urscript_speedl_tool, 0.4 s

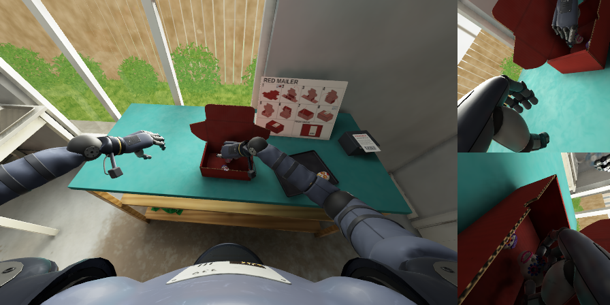R 4 610 441, 1 87 49, -100 0 2, 25, tips 16 19 106, 16 74 107, 6 45 64, -10 42 57, -22 41 52. L -298 493 378, 3 95 31, -76 22 -61, 47, tips 15 -16 125, 21 -78 125, 4 -78 126, -13 -78 121, -27 -80 109. Base. Head 0 53. Camera 1448, 0 80 61, 100 0 0

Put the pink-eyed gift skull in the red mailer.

speedl(in_tool([0.033, -0.001, 0.056, 0.00, 0.00, 0.00]), a=5) # right
rq_move(229) # right
set_thumb([0.000, 0.000, 0.000]) # right
set_index([0.000, 0.000, 0.000]) # right
set_middle([0.000, 0.000, 0.000]) # right
set_ring([0.000, 0.000, 0.000]) # right
set_little([0.000, 0.000, 0.000]) # right
speedl(in_tool([0.000, 0.000, 0.000, 0.00, 0.00, 0.00]), a=5) # left
rq_move(130) # left
set_thumb([0.000, 0.000, 0.000]) # left
set_index([0.000, 0.000, 0.000]) # left
set_middle([0.000, 0.000, 0.000]) # left
set_ring([0.000, 0.000, 0.000]) # left
set_little([0.000, 0.000, 0.000]) # left
set_base([0.000, 0.000, 0.000])
set_head([0.00, 0.00])
